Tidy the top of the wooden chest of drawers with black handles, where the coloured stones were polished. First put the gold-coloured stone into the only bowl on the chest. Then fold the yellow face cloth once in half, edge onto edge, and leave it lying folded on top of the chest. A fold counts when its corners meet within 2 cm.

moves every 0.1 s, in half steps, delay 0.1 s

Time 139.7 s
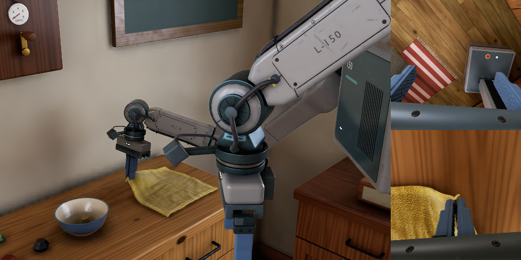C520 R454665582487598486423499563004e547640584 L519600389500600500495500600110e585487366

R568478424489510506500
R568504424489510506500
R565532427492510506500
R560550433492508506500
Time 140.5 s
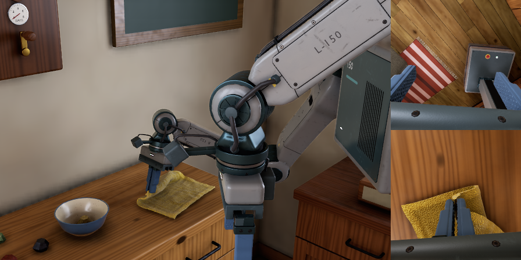C520 R471673562481596480428500569004e566653578 L519600389500600500495500600110e585487366

R505504496500502500500
hold
hold
hold
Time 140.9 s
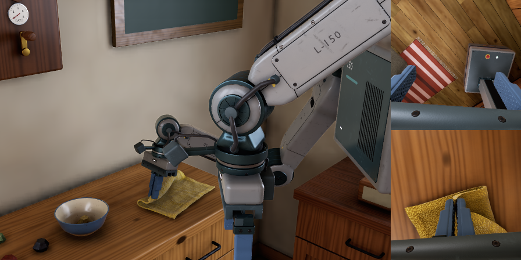C520 R471674562481596480429500570004e566654578 L519600389500600500495500600110e585487366

R514502489
R529508479
R543514468
R550514463
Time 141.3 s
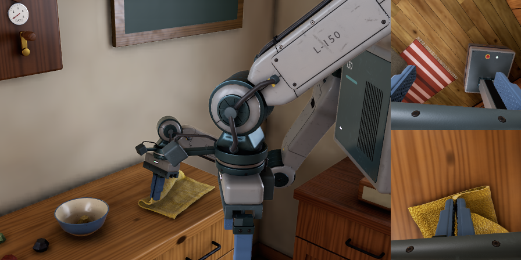C520 R474675559481596480429500570004e569656576 L519600389500600500495500600110e585487366

R550516463
R547520465
R540522470
R532520479500500500526
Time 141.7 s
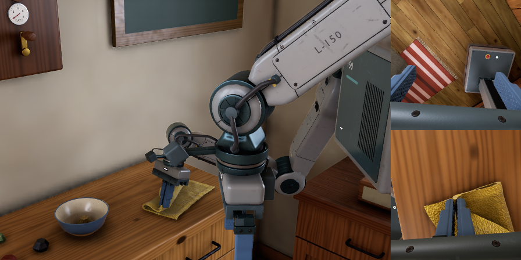C520 R482679553481596481429500570004e576659572 L519600389500600500495500600110e585487366

R522514486
hold
hold
hold
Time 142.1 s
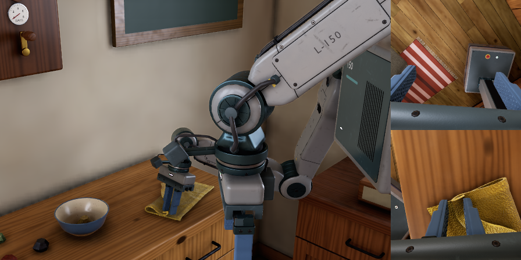C520 R484680552481596481429500570030e579661570 L519600389500600500495500600110e585487366

hold
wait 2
R518498487
R534498472
R552498459
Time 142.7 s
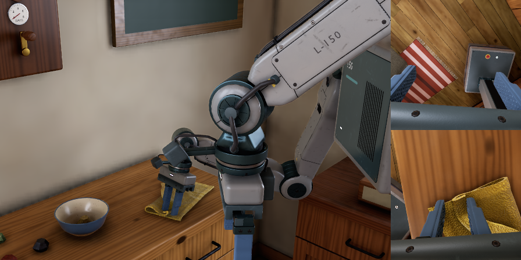C520 R487680549481596481429500570030e580661569 L519600389500600500495500600110e585487366

R557490456
R547462465
R530436483500496500496
R505432521503484498500
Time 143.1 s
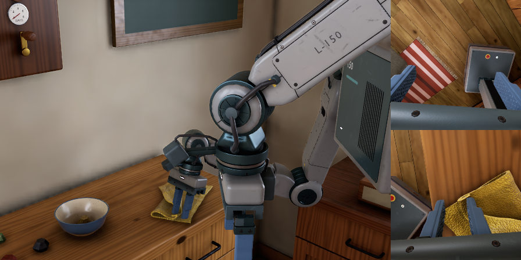C520 R494676544481596481428500570030e585663564 L519600389500600500495500600110e585487366

R484446556506470498500
R472470583509460496500
R467488597509454496500
R465498601509452496500
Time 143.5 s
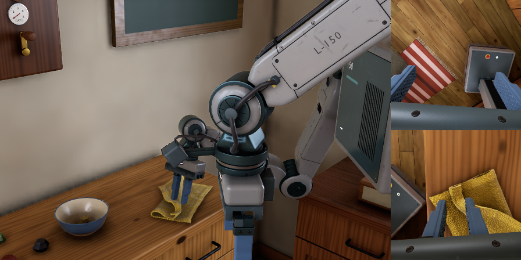C520 R489670556487597482415498553026e577659575 L519600389500600500495500600110e585487366

R466500602510452497500
R465500601512452496500
R464500599512452496500
R464502599512452496500
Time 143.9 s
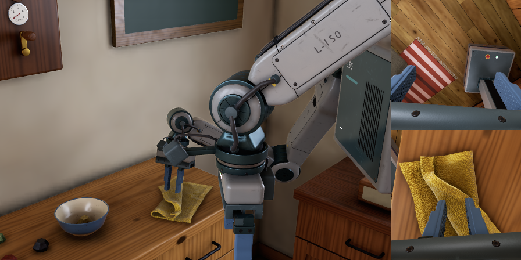C520 R484671570493599484405498531026e571652587 L519600389500600500495500600110e585487366

R464502599510452497500
R465502601510454497500
R467500599510454497500
R468500591510458497500
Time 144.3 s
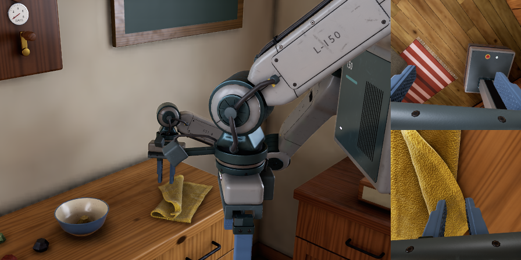C520 R478671588499599489400499503026e565646594 L519600389500600500495500600110e585487366

R474500579510464497500
R483498550507476500500
R493498528
hold
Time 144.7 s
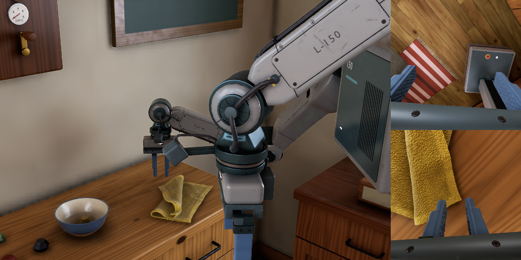C520 R475672596501600493401500489026e561642597 L519600389500600500495500600110e585487366

hold
hold
hold
R506506501506490501500
R510516500510478503500
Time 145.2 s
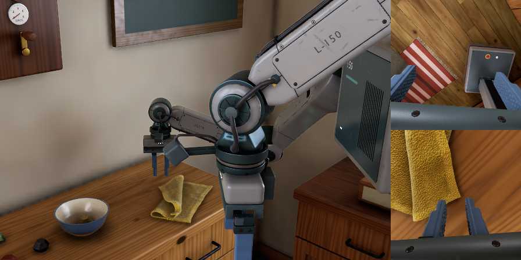C520 R475672596500600493401500488026e562642597 L519600389500600500495500600110e585487366

R513526500514468502500
R517530502515464504500
R517536502516464505500
R516540501515466504500
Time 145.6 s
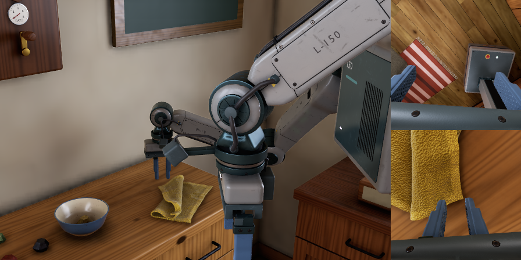C520 R477677596499600501404499471026e565645595 L519600389500600500495500600110e585487366

R511542502512474503500
R508538501
R504526502
hold
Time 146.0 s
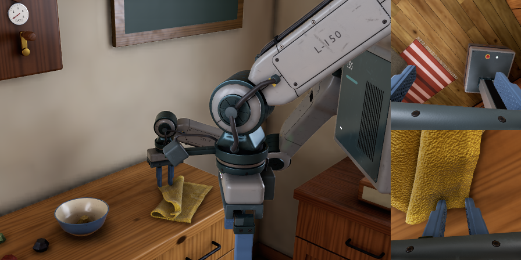C520 R478682597497600506408500460026e568648592 L519600389500600500495500600110e585487366

R503504500500498500500
hold
hold
hold
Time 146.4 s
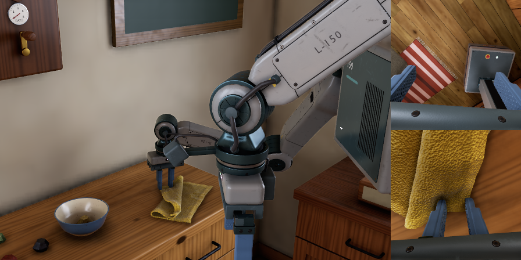C520 R478683597497600506409500459026e568648592 L519600389500600500495500600110e585487366

R503500500500500500496
hold
hold
hold
R502500499500500500496
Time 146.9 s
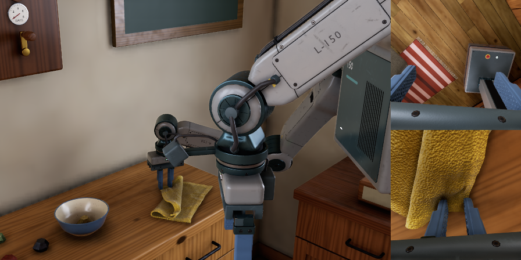C520 R478683597497600506409500459022e568648592 L519600389500600500495500600110e585487366

hold
R502500499500502500496
hold
R503500500500500500496
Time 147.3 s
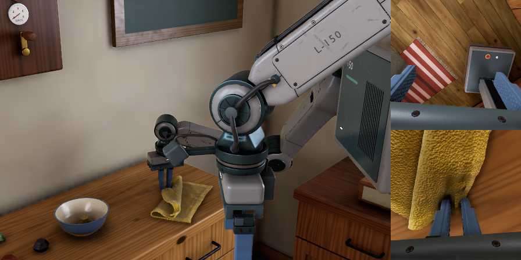C520 R478683597497600507409500459010e568648592 L519600389500600500495500600110e585487366

hold
R501500502498500501497
hold
R501500502500500500497
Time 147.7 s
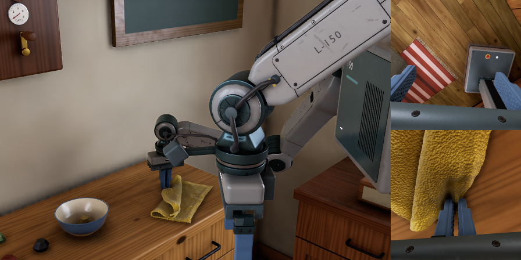C520 R478683597497600506409500459005e568648592 L519600389500600500495500600110e585487366

R503500500500500500500
hold
hold
hold
R502500499500500500506
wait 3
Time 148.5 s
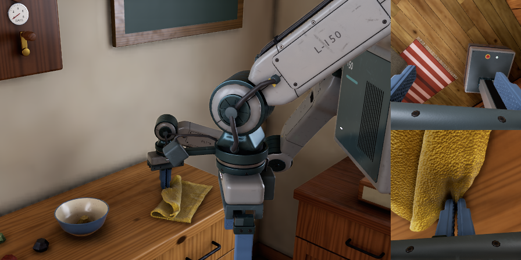C520 R478683597497600507409500459004e568649592 L519600389500600500495500600110e585487366

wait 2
R510476497497504502500
R519450496496510505500
R535426494494522509500
R547414493493534510500
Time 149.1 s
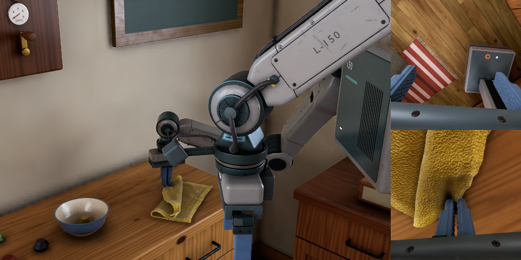C520 R481676596494600505406497465004e570648595 L518600389500600500495500600110e585487366

R555418494492542509500
R559428496490546507500
R560446498491548504500
R560466500491550504500
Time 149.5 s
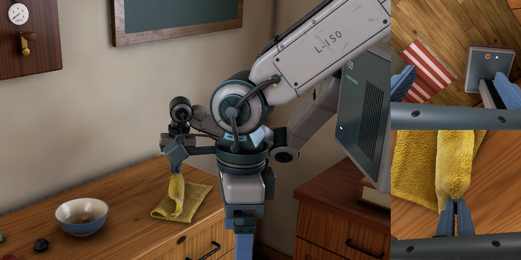C520 R490666595491600503401491490004e577644605 L519600389500600500495500600110e585487366

R560486500492550503500
R560502503493550500500
R562522506494550499500
R562538509496548498500
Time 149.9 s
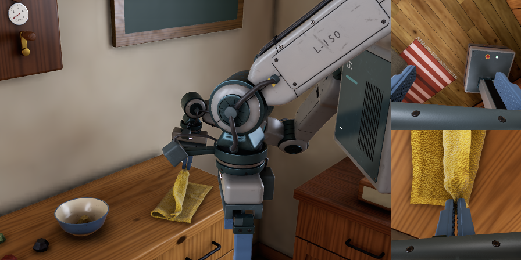C520 R498666596491600502401491514004e587640614 L519600389500600500495500600110e585487366

R556552511498542497500
R547554510499532496500
R532540509500520497500
hold
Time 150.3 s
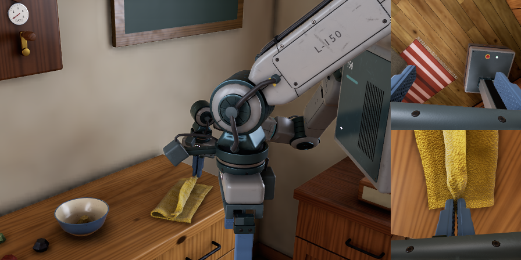C520 R506675598493600502406493534004e595640616 L519600389500600500495500600110e585487366

R508506501
hold
hold
hold
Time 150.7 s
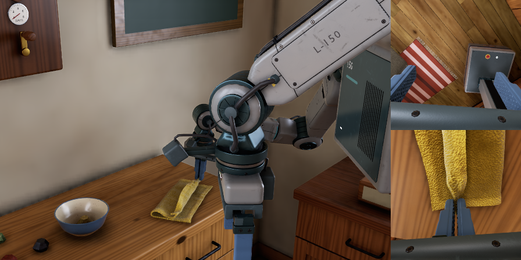C520 R507675598493600503406493535004e596640617 L519600389500600500495500600110e585487366

R512508506
R522520509
R526530511
R524530509500500500532
R516520508
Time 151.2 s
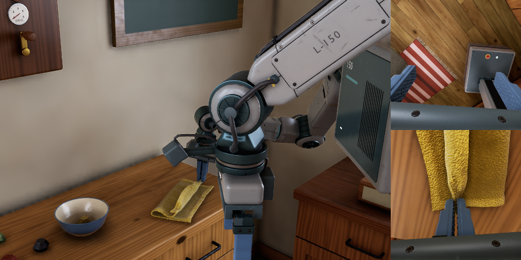C520 R509679599493600503406493535004e600638618 L519600389500600500495500600110e585487366

hold
R504502502
hold
R502498499
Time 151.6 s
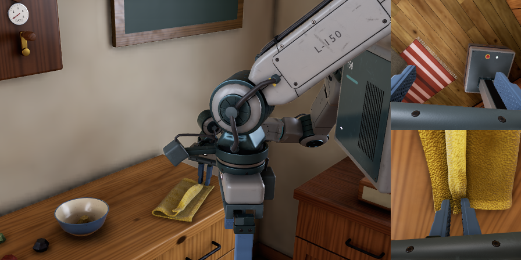C520 R510681600493600503406493535034e602638619 L519600389500600500495500600110e585487366

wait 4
R502498499500500500515
hold
hold
hold
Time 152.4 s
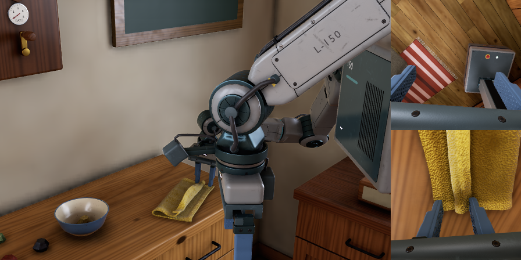C520 R510681599494600503406493535051e601638618 L519600389500600500495500600110e585487366

hold
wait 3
R522498493
R544498485
R565498477
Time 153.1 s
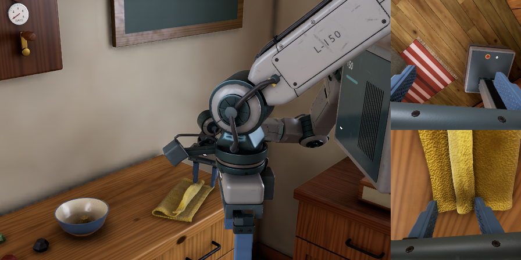C520 R513681599494600503406493535051e603637619 L518600389500600500495500600110e585487366

R573496474
R571486475
R562472476
R546442481
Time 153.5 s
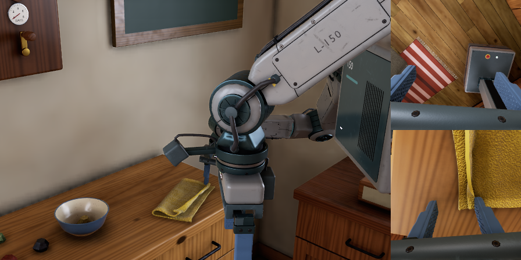C520 R523679595493600503407493535051e612631625 L519600389500600500495500600110e585487366

R529416479496500501500
R511404454491500504500
R498410424486500508500
R491424390480500513500
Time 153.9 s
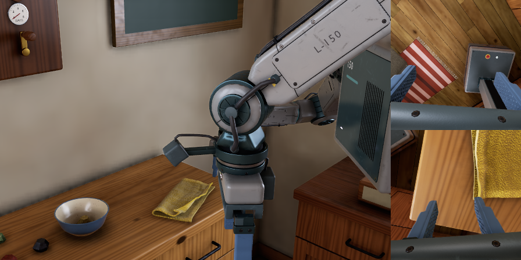C520 R526666589491600500407492535051e610621633 L519600389500600500495500600110e585487366

R485438369476500515500
R481446360475502516500
R479450361475502516500
R481456380479502515500
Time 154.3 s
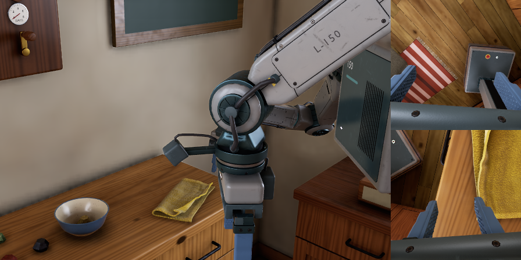C520 R524658571484598489408489536051e604639618 L519600389500600500495500600110e585487366

R487466405482500513500
R493478440
R497488470
hold
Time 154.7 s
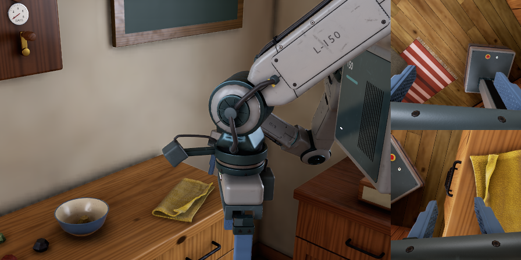C520 R521653556478595480408487538051e600650603 L519600389500600500495500600110e585487366

hold
hold
hold
hold
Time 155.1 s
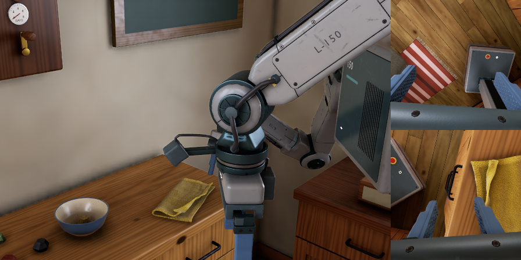C520 R521653555477595479408486538051e600651603 L519600389500600500495500600110e585487366

R480510497
R456522495
R424538489
R402550485
R390558482
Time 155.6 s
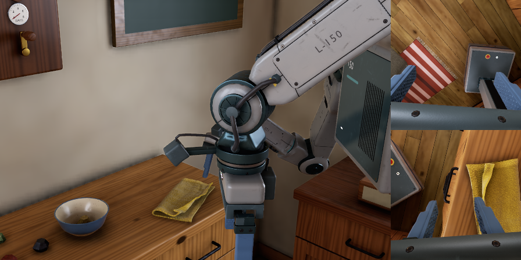C520 R514657554477595479408487538051e594656592 L519600389500600500495500600110e585487366

R387560482
R401560484
R422558488
R450558493
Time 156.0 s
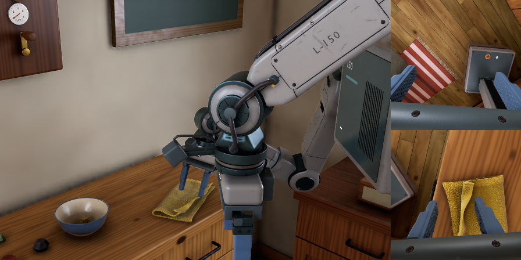C520 R495668551478595479408487538051e585660577 L518600389500600500495500600110e585487366

R472558499
R487556500
R497550502
R501534502
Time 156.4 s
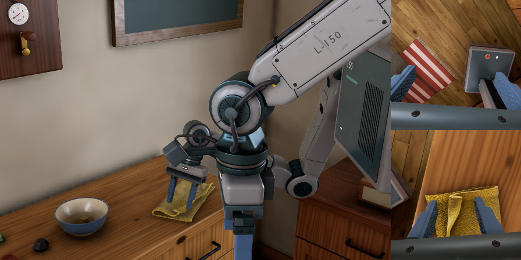C520 R491677551478595479408487538051e585661573 L519600389500600500495500600110e585487366

hold
hold
hold
hold
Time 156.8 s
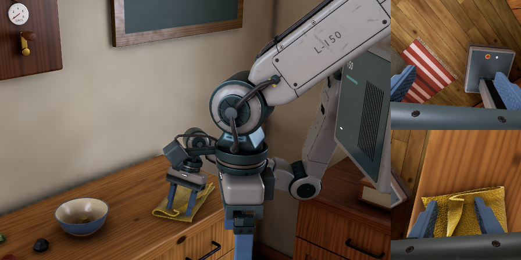C520 R491679551478595479408487538051e587662572 L519600389500600500495500600110e585487366

R509500498496500491500
R516502495493500480500
R530502490491502477500
R541502485493500480500
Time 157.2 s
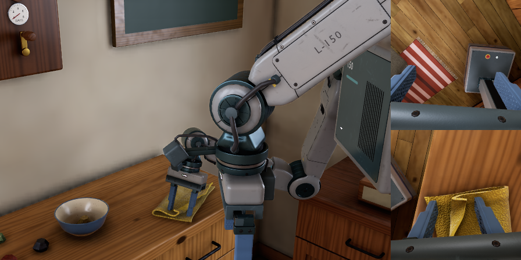C520 R493680550484596477408494538051e585661573 L519600389500600500495500600110e585487366

R550502480
R556500478496500495500
R559498476
R559498476
